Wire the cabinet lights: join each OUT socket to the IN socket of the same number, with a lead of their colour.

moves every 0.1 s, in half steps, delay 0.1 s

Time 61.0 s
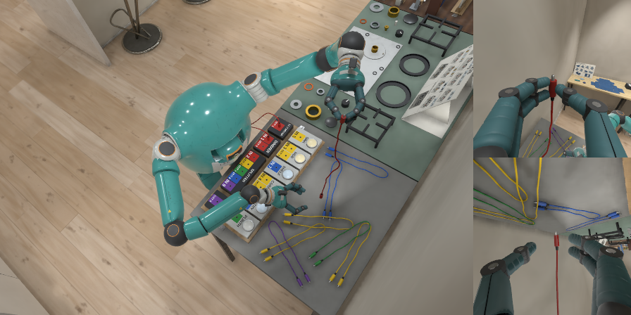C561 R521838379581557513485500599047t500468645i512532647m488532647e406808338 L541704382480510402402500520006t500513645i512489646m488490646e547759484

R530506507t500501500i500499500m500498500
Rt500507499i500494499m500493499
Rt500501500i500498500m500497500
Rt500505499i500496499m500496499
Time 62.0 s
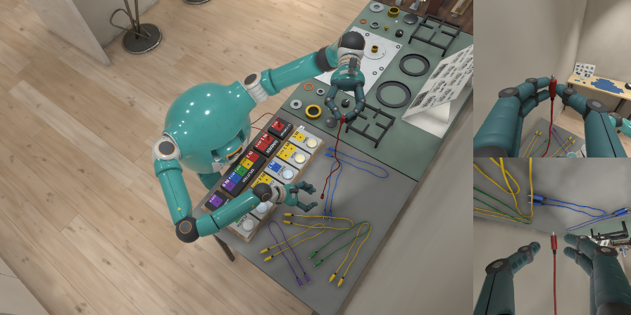C561 R529839381581557513485499599036t500473646i512526647m488526646e413809341 L541704382480510402402500520006t500513645i512489646m488490646e547759484

R534504508496502499500
R540504508496500499500t500505500
R538502507t500505498i500496498m500497499 Li500511496m500514493
R524502503t500501500i500499500m500499500
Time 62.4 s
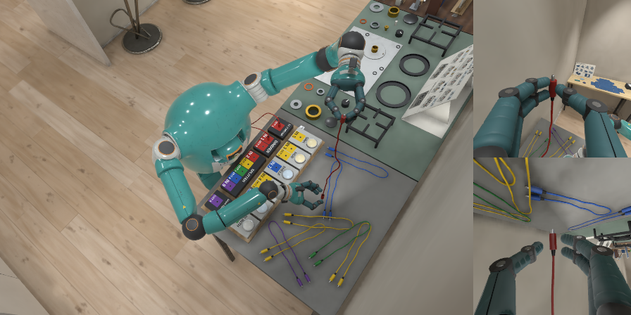C561 R536840382581557511485502599026t500478646i512521647m488521646e419810343 L541704382480510402402500520006t500513645i512489646m488490646e547759484

hold
R500500500
hold
hold
R502500499t500505500i500494500m500495500
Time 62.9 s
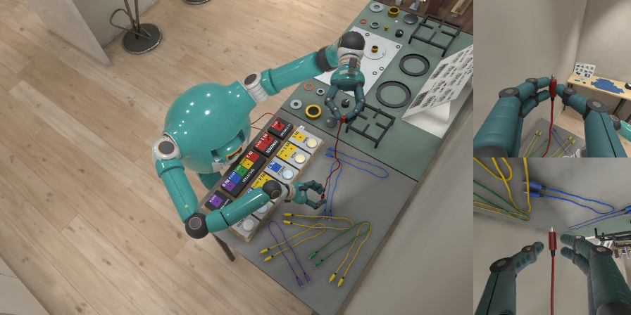C561 R538840383581557511486502599025t500478646i512520647m488521646e422810344 L541704382480510402402500520006t500513645i512489646m488490646e547759484

R502500499499500498500
R502500499t500505500i500494500m500495500
Rt500505500i500494500m500495500
Rt500505500i500494500m500495500
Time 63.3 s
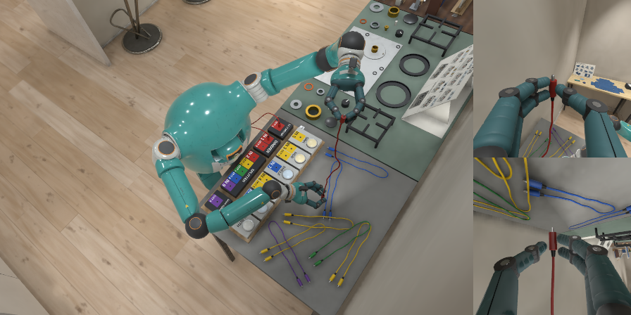C561 R538840382582556511486502599014t500484646i512514647m488516647e422810344 L541704382480510402402500520006t500513645i512489646m488490646e547759484

Rt500505500i500494499m500495500
Rt500501500i500498499m500495500
Rt500499500m500495500
Rt500503499i500497499m500499500
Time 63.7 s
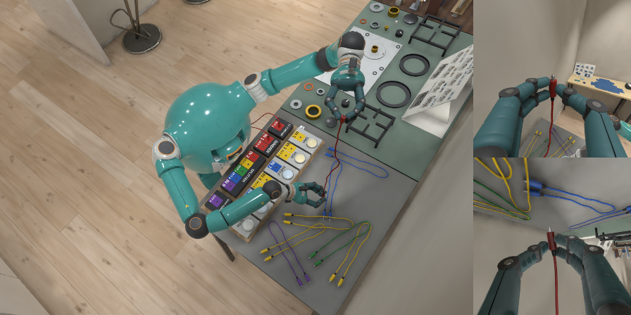C561 R538840383582556511486502599008t500486646i512511647m488510647e422810344 L541704382480510402402500520006t500513645i512489646m488490646e547759484

Rt500510496i500493498m500496498
Rt500516493i500489496m500492496
Rt500516493i500487495m500489495
Ri500487494m500489495
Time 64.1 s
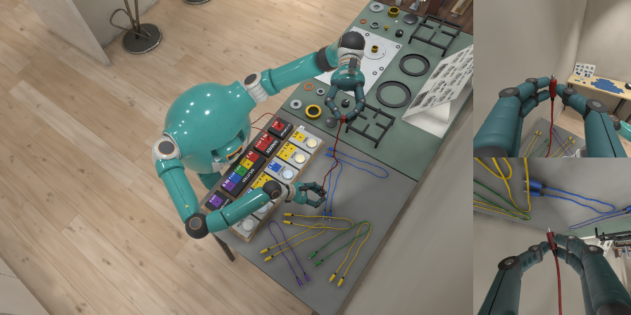C561 R538840383582556511486502599004t500489645i512510647m488510646e422810344 L541704382480510402402500520006t500513645i512489646m488490646e547759484

Ri500486494
Rt500514493
Rt500515493m500489495
R500496500i500485494 L500504500501500502500
R492482494497498497500 L499522503504500513500
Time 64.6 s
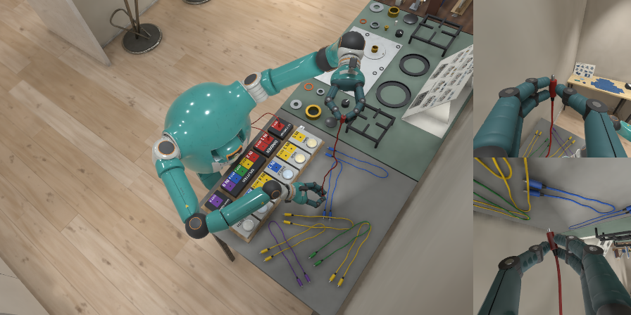C561 R538840383582556511486502599003t500489645i512510647m488509646e422810344 L541704382480510402402500520006t500513645i512489646m488490646e547759484

R483462486490496495500m500488495 L500548506511498528500
R471434476482494491500t500516492 L501580510519496546500
R460410467477492486500 L500608513525494566500
R456398461472492486500 L495624512530492574500e514538569
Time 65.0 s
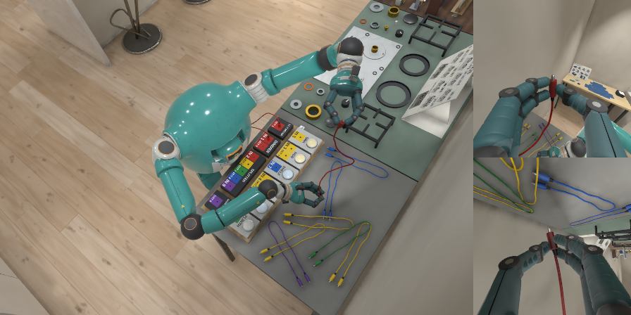C561 R534832379584553509483510598003t500489645i512510647m488509646e417805342 L541714383479513403404478518006t500513645i512489646m488490646e550763490

R454392462470492486500 L491626511532490576500e506530565
R457390463470492486500 L488624508532488576500e502524554
R459390463471492488500 L484628503535486577500
R462386466471494488500 L480626498535482577500
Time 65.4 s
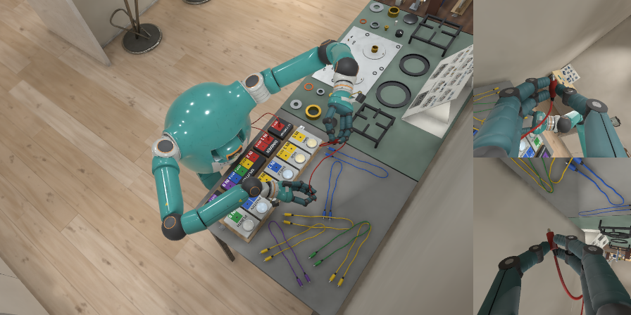C561 R525808371589545503480533592003t500489645i512510647m488509646e404792338 L539742386477522405432427500006t500513645i512489646m488490646e551771504

R464388467469494487500 L475626495537480576500
R467386469469494487500 L470622491537478576500
R470382472469496487500 L467622488537476576500
R473382475469498489500 L461620483536474575500
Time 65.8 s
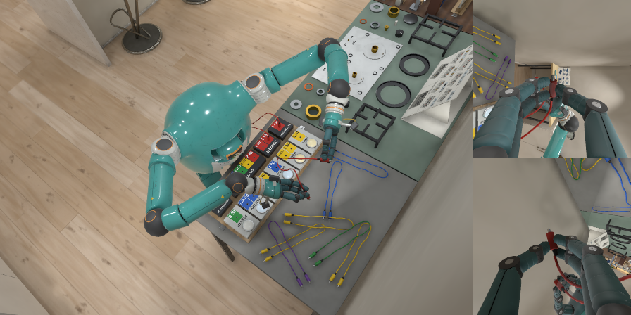C561 R517783363593536498480556581003t500489645i512510647m488509646e393780339 L534770385474532409485406471006t500513645i512489646m488490646e551774510

R476382476467498489500e478452515 L456618480538472572500e504498480
R480380477467498489500e485452517 L452616475538470572500e506496467
R483382480469500489500 L449610472536470568500e506492454
R486388483470500491500 L449602472535470562500e505486448
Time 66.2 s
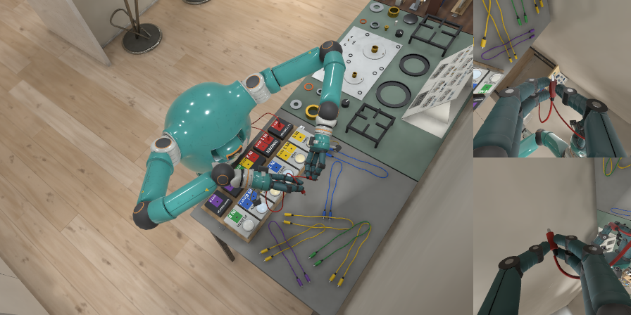C561 R511753357596525491485577562003t500490645i512510647m488509646e388767343 L523800380472543414549430448006t500513645i512489646m488490646e553775502

R489398487472500492500 L452588473533470557500e500480441
R491406490475500493500 L456584474529470552500e500490435
R493410492477502493500 L459578475527472546500e507508441
R495416491479502492500e507486510 L462574479527474544500e513542443
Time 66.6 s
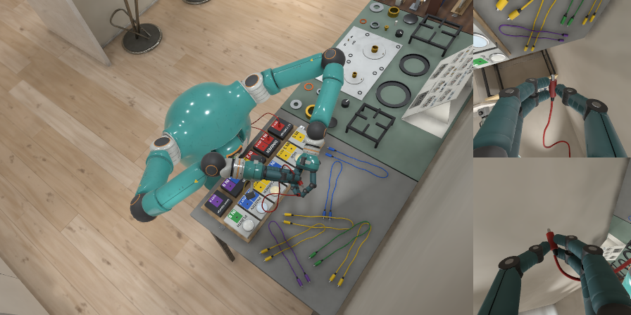C561 R509733355598518488490588547003t500490645i512510647m488509646e389761346 L513818375470549418579464450006t500513645i512489646m488490646e553772492

R498428492481502493500e515476514 L467560481522476537500e517558455
R498442494484502497500 L474548485517480528500
R497464499491502499500 L484526490510488518500
R497486499 L494510495
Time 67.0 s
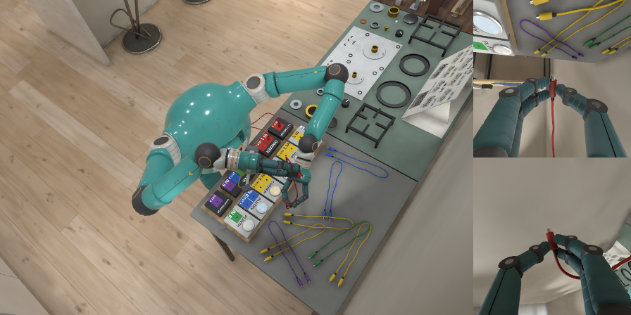C561 R508716353598512484494594533003t500490645i512510647m488509646e393756349 L506831371469554422592496461006t500513645i512489646m488490646e556782482

R500496500499500498500
R500500500
R500502500
L500500500
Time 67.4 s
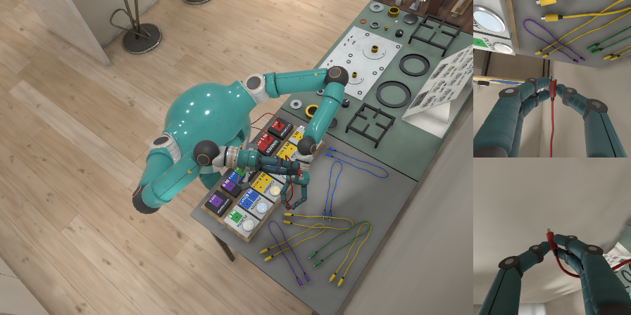C561 R508715353598511484495595532003t500490645i512510647m488509646e393756349 L505833370469555422593500463006t500513645i512489646m488490646e556783481

hold
Lt500490496i500508497m500509496
Lt500498499i500502499m500502499
Lt500501500i500499500m500499500
